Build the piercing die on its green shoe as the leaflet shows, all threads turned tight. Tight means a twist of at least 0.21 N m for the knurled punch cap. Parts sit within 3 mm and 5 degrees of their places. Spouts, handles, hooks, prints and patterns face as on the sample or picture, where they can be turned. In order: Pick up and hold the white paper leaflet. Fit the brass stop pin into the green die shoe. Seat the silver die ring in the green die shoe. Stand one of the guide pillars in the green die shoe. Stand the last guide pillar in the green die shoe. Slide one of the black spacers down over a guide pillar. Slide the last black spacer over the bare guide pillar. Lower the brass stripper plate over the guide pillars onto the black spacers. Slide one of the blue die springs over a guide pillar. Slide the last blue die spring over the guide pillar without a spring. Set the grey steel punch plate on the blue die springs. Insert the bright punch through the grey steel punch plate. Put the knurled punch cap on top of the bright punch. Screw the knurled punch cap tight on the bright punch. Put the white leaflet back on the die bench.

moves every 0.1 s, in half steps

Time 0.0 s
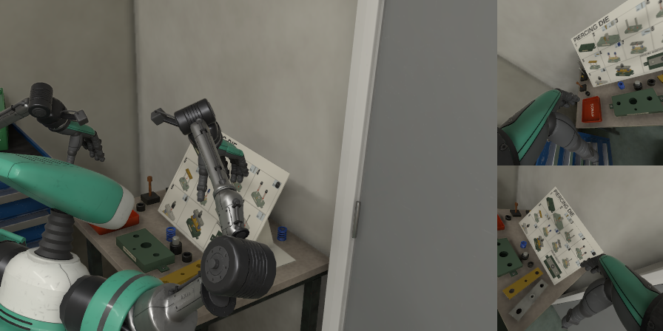C525 R492656556501600501548499588096t515488623i521606624m504606625r487607622l472604602e505645461 L408669605501600500451500413096t515512623i521394624m504394625r487393622l472396602e323665593

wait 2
Ri501500500r500489501l500498501
Ri502500500m501500500r500458494l502476507
Ri502500500m502500500r502437467l506446496
Rm502500500r503450448l507439468
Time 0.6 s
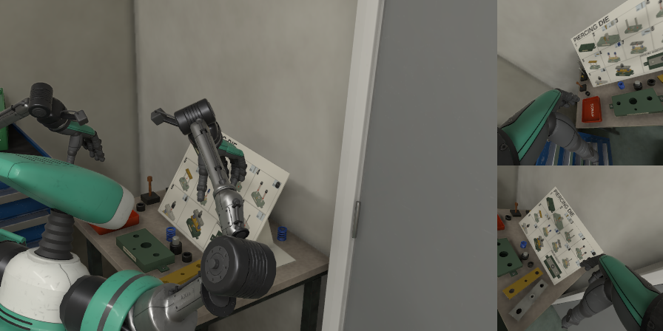C525 R492656556501600501548499588096t515488623i523605624m504606625r487577620l473589608e505645461 L408669605500600500451500413096t515512623i521394624m504394625r487393622l472396602e323665593

Rr502477457l505462455
Rl501489465
Rl500500486
Ri500498501r500501495l500501494
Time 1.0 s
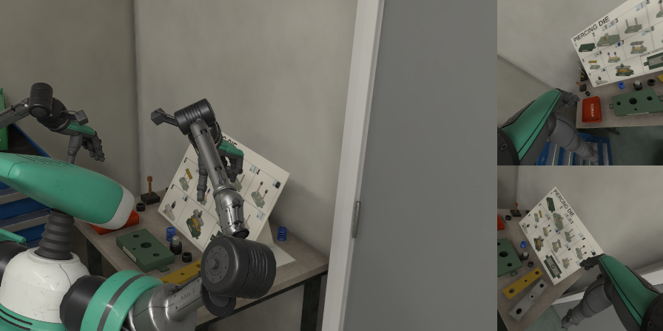C525 R492656556501600501548499588096t515488623i523606624m506606625r490539570l478538563e505645461 L408669605500600500451500413096t515512623i521394624m504394625r487393622l472396602e323665593

R500498500t500506501i500491501m500494500
R500496500t500511501i500486501m500488500
Rt500511501i501488500m500488500
Rt500512500i501490500m500488500
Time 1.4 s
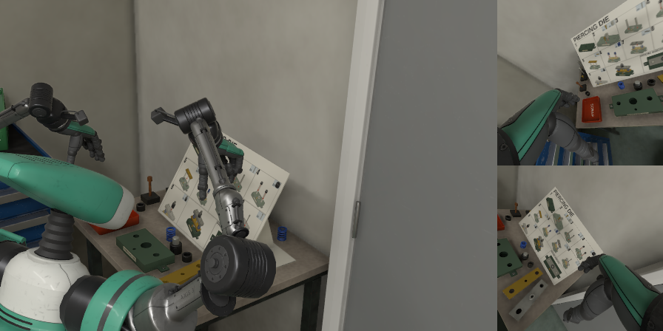C525 R492655556501600501548499588081t515498624i523592626m506596625r490540566l478539560e505645461 L409669605500600500451500413096t515512623i521394624m504394625r487393622l472396602e323665593

Rt500513500i500489500m500488500
Rt500512500i500488500m500488500
Rt500513500i500489500m500488500
R499494497t500511500i500488500m500488500 L499494497
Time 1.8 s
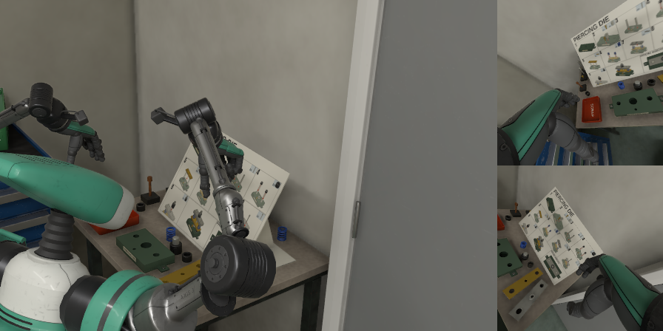C525 R492655556501600501548499588056t515511624i524580626m506583625r490540566l478539560e505645461 L409669605500600500451500413096t515512623i521394624m504394625r487393622l472396602e323665593

R497484497t500510500i500494500m500488500e494484493 L497484497e507496508
R496472494503500499500t500508500i500495500m500495500e491466487 L498470495503500499500e508488510
R496460494t500502500m500496500e488450483 L498460495e506474505
R496454494t500503500i500498500e486442487 L498454495e507466503
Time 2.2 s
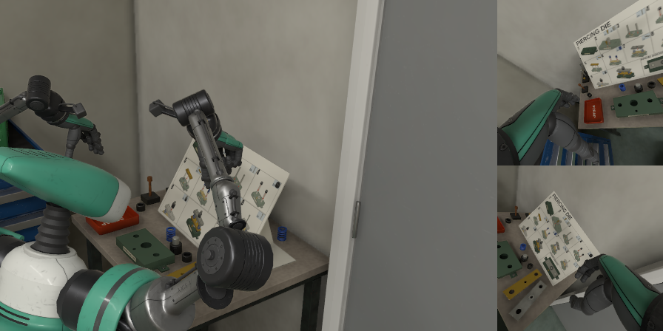C525 R491649555501600502548498588033t515523624i524570626m506571625r490540566l478539560e503639459 L408663604501600501451502413096t515512623i521394624m504394625r487393622l472396602e325662594

R499446497t500505499i500496499m500495499r500500499l501500499e483438488 L497446497e510462502
R500448500t500501500i500499500m500499500r500500499e484440491 L498448499500500500500e509462500
R500456500t500500501m500501500r501500500e489444491 L502456501e503464497
R500460500t500499500r500500501e492446490 L500460500e501462494
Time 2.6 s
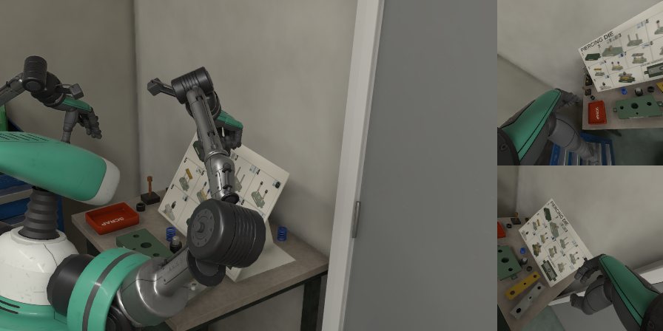C525 R491638555501600502548498588029t515524624i524569626m506568625r490540566l479539559e500626457 L408652604501600501451502413096t515512623i521394624m504394625r487393622l472396602e327654594

R500460500e492446490 L500458500e499462493
R500458500e491446491 L500458500e501462494
R500458500e490446493 L499458502e503462495
R501462503e493448492 L500462500e501464494
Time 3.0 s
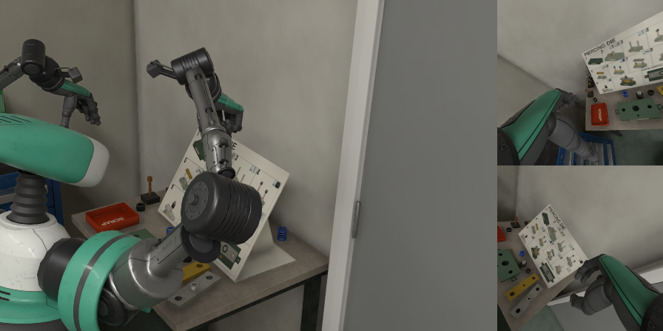C525 R491629555501600501548498588030t515525624i524569626m506570625r490540566l479539559e498614455 L408642604501600501451502413096t515512623i521394624m504394625r487393622l472396602e327645593

R501458503e492448494 L502460501e503462495
R500460500e492448494 L502460501e501462494
R500460500e492448494 L499458502e503462495
R502458501e493448497 L500458500e504464495
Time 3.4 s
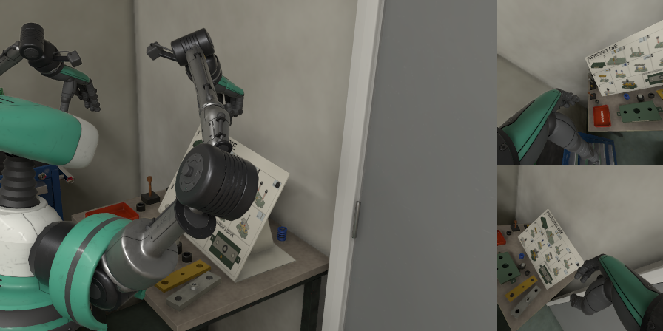C525 R491620555501600502548498588030t515525624i524569626m506570625r490540566l479539559e496602454 L408634604501600501451502413096t515512623i521394624m504394625r487393622l472396602e328637591

R501458503e493450497 L502460501e504464495
R501464503e495452497 L501464503e504466495
R501462503e495452497 L501462503e508468497
R501464503499500502500e495452497 L501462503e510470498
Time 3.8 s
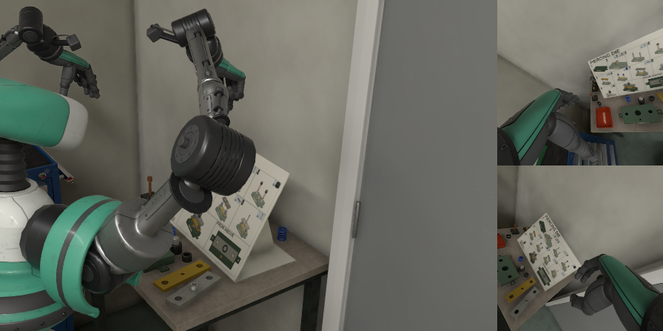C525 R491612556501600502548498588030t515525624i524569626m506570625r490540566l479539559e495592453 L408625604501600501451502413096t515512623i521394624m504394625r487393622l472396602e329630590

R501472503e496454498 L501472503499500502500e505474498
R502484501e501468498 L501484503e506488501
R501494503e502488501 Le509502504
hold
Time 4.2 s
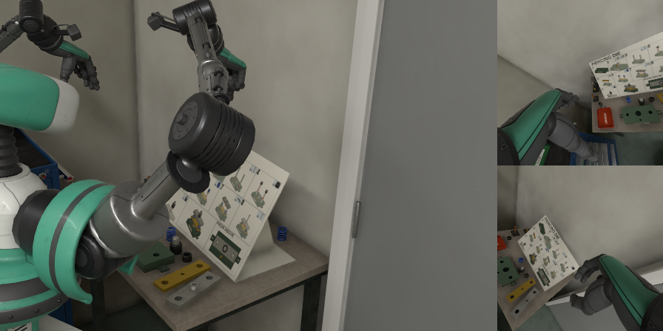C525 R491608556501600501548499588030t515525624i524569626m506570625r490540566l479539559e494585453 L408621605500600501451501413096t515512623i521394624m504394625r487393622l472396602e330627590

L502500501
hold
R499496497
B500501499
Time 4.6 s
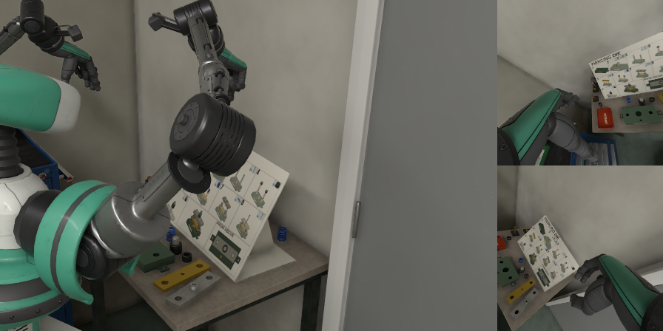C525 R491608556501600501548499588030t515525624i524569626m506570625r490540566l479539559e494585453 L409622605500600501451501413096t515512623i521394624m504394625r487393622l472396602e331628590

B504506493
B511515481
R499500506498500499500 L497500507498500499500 B520525467
R496500514 B527534456
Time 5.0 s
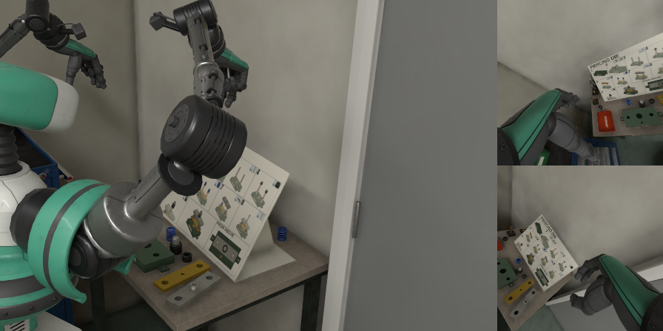C525 R493608556501600501553499585030t515525624i524569626m506570625r490540566l479539559e490585455 L412621609500600501447501415096t515512623i521394624m504394625r487393622l472396602e333628600

L496504514 B533542447
B537547440
B540548436
B540548435
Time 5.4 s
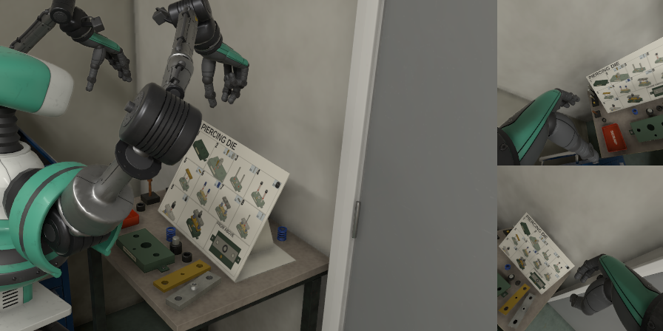C525 R493608562501600500565499576030t515525624i524569626m506570625r490540566l479539559e474585462 L422622627501600500435500424096t515512623i521394624m504394625r487393622l472396602e345628633

B538546438
B534542444
B529536453
B521527464
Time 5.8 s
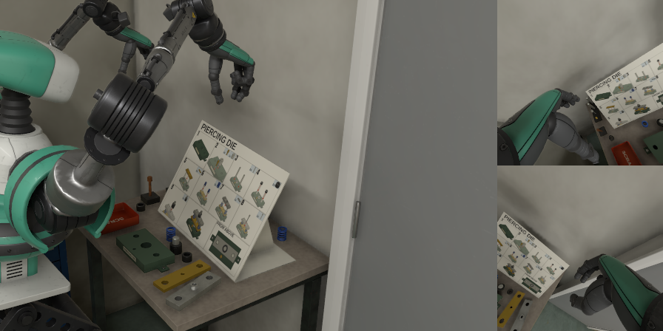C525 R498608569501600500578499562030t515525624i524569626m506570625r490540566l479539559e461585472 L440622646501600500421500438096t515512623i521394624m504394625r487393622l472396602e363628661

B513517477
B505507491
hold
hold
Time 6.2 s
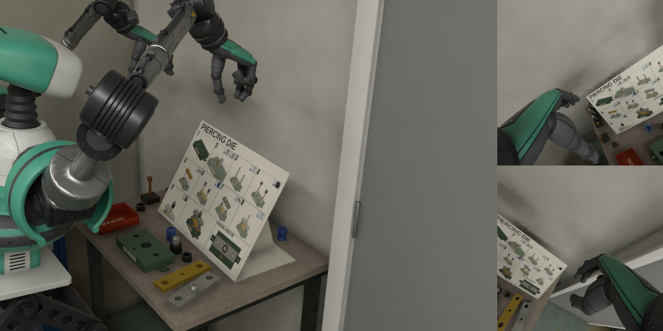C525 R499608569501600500581499559030t515525624i524569626m506570625r490540566l479539559e458585474 L444622648500600500419500442096t515512623i521394624m504394625r487393622l472396602e368628668

hold
hold
hold
hold
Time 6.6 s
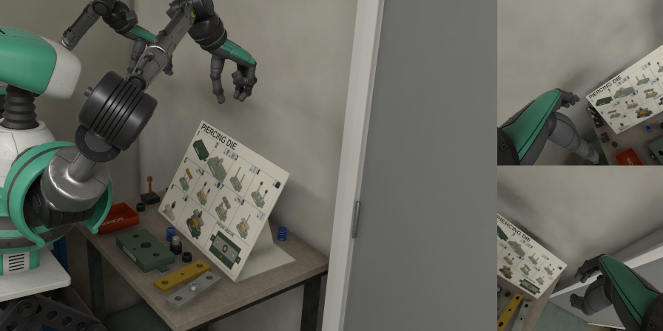C525 R499608569501600500581499559030t515525624i524569626m506570625r490540566l479539559e458585474 L444622648501600500419500441096t515512623i521394624m504394625r487393622l472396602e367628668

hold
hold
hold
R505498494500502500500
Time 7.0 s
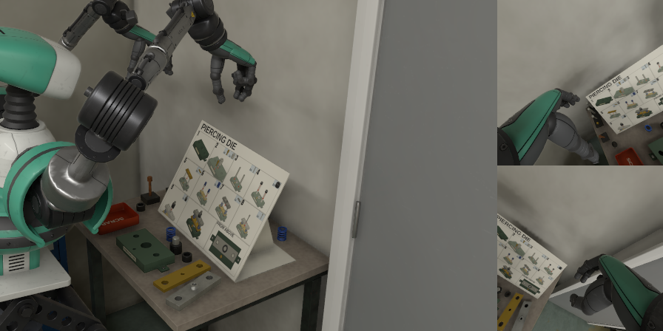C525 R499608568501600500581499559030t515525624i524569626m506570625r490540566l479539559e458585474 L444621647501600500419500441096t515512623i521394624m504394625r487393622l472396602e367628668

R513496482503506499500
R519494467504510500500
R527492451504512500500e489514471
R531492437505516498500e484518462
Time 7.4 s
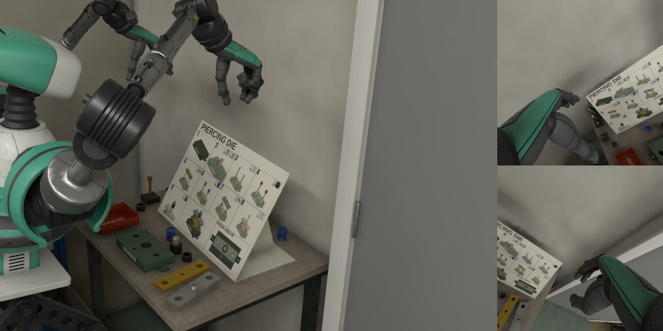C525 R503607562501600503584498554030t515525624i524569626m506570625r490540566l479539559e457587470 L444621648501600500419500441096t515512623i521394624m504394625r487393622l472396602e367628668

R535494428507518499500e485524456
R537500420508520502500e489532451
R537506414510520502500e491542448
R539514410511520505500e491550448
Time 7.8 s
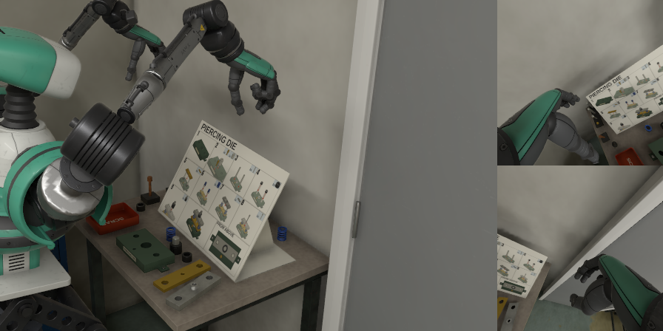C525 R511606545502600510591495541030t515525624i524569626m506570625r490540566l479539559e454595459 L444621648501600500419500442096t515512623i521394624m504394625r487393622l472396602e367627668

R536524411512520508500e495556449
R533534418512518508500e499564453
R528542429511516509500e506570459
R523552445510512511500e513574466
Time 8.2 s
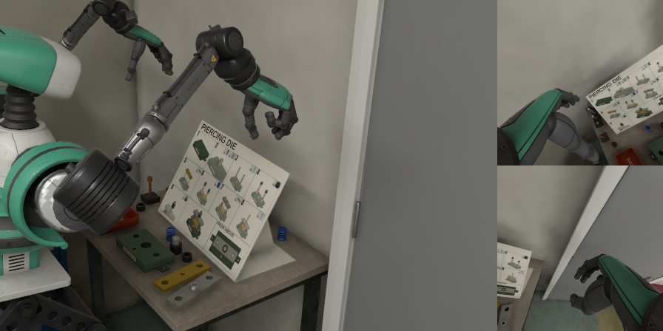C525 R518613527497598520596497528030t515525624i524569626m506570625r490540566l479539559e454609449 L444622648501600500419500442096t515512623i521394624m504394625r487393622l472396602e367628668

R519558463510508511500e520574476
R516562483508502512500e528576487
R512562503506498511500e536572499
R505558522502494510500e543564511
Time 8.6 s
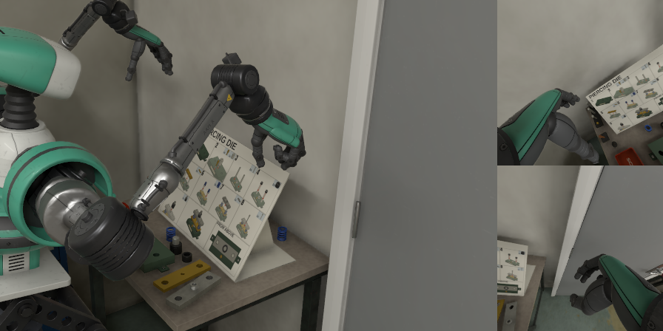C525 R521626523489596528597504525030t515525624i524569626m506570625r490540567l479539559e460625445 L444621648501600500419500441096t515512623i521394624m504394625r487393622l472396602e367628668

R498552539501490507500e546558519
R493544554498486504500e551550528
R487534562496484500500e555538538
R482526569492484498500
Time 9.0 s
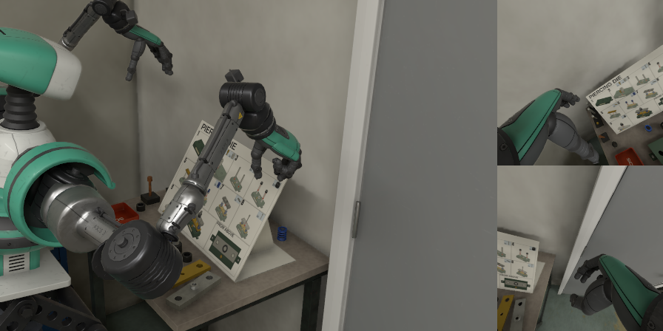C525 R520636533483595525594508534030t515525624i524569626m506570625r490540567l479539559e470636451 L444621648501600500419500441096t515512623i521394624m504394625r487393622l472396602e368628668

R478518571491484496500
R476510571488482492500e551510552
R474506565487484490500
R473498558489486486500e526472534
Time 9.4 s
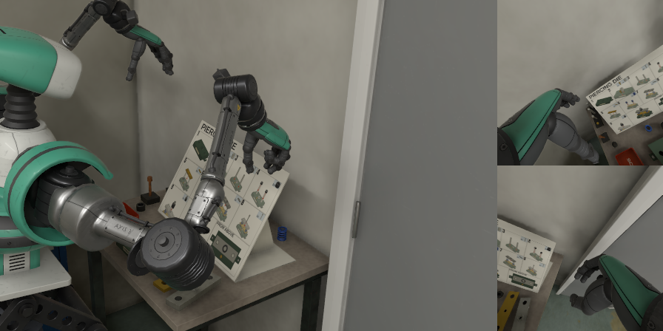C525 R515639548485598515589507545030t515525624i524569626m506570625r490540567l479539559e482640463 L444621648501600500419500442096t515512623i521394624m504394625r487393622l472396602e367627668

R471500553488486488500e519462526
R476494544489490486500e518466528
R479496537489492486500e519480531
R482496529490492489500e514482526
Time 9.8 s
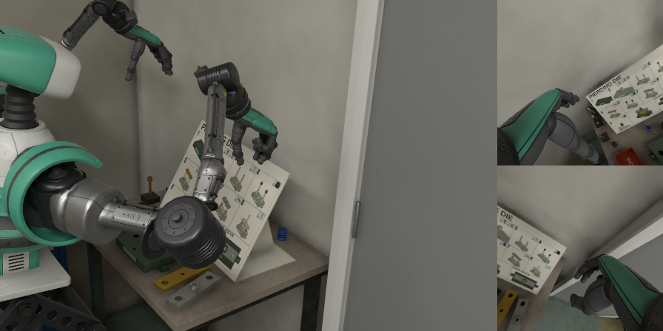C525 R510639557494600505586502552030t515525624i524569626m506570625r490540567l479539559e486634470 L444622648501600500419500441096t515512623i521394624m504394625r487393622l472396602e367628668

R485496524492494490500e508480521 Le497496501
R488496517495496491500e504486515
R493498510498498495500e504494511
R497496505499498497500e501496503
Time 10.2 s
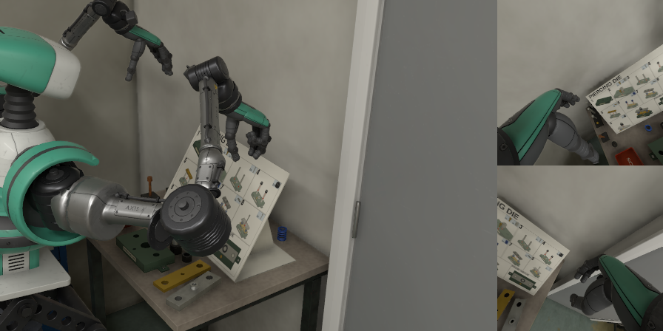C525 R508639561500600500584500554030t515525624i524569626m506570625r490540567l479539559e488631473 L444622648501600500419500441096t515512623i521394624m504394625r487393622l472396602e367628668

hold
hold
hold
R499504522498500504500 L483500494
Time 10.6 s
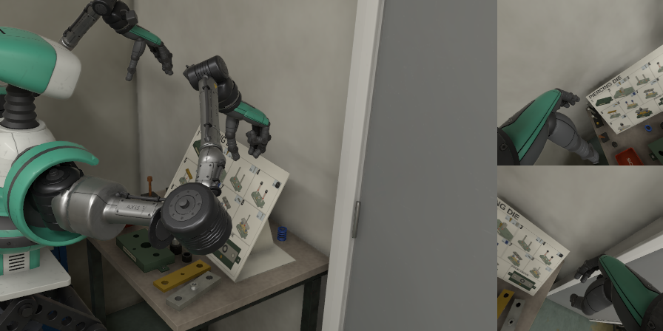C525 R508638561500600500584500555030t515525624i524569626m506570625r490540567l479539559e488630473 L444621648501600500419500442096t515512623i521394624m504394625r487393622l472396602e367627668

R501510547496500505500 L464500488
R500514572495500506500 L448500485e437478498
R499516590495500506500 L438500482e417468495
R497516598494500508500 L439500483e431480492
